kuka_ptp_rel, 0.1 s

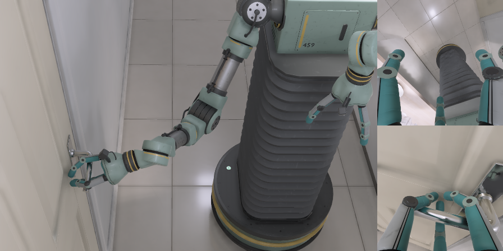R joints 29 21 28 81 112 70 -42, 495 -732 995, 20 -94 -26, -94 -11 -32, 12, tips 0 -13 147, 13 9 147, -11 6 146. L joints 115 8 -88 86 -106 120 -51, 452 -29 1208, 0 0 -100, 0 -100 0, 142, tips 0 82 147, 71 -41 147, -71 -41 147. Torso joints 421. Camera 1314 -464 2186, -65 3 -76, 2 100 3

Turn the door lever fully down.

R: PTP_REL {A1 -0.01, A2 -0.21, A3 0.34, A4 0.42, A5 0.22, A6 -1.16, A7 2.90}
R: GRIP(19.5)
R: SET_index({index_x -0.2, index_y -1.0, index_z -0.4})
